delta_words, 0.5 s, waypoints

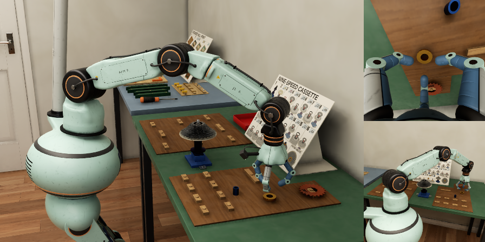R 271 670 1267, 0 100 1, 42 -1 91, 48, tips 0 -32 133, 28 16 133, -28 16 132. Base. Camera 718, 0 33 94, 100 1 0

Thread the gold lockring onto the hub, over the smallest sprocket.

R right 1 down 39 tipaway 0 open 1t500500501i501500501m500500500 B500500500
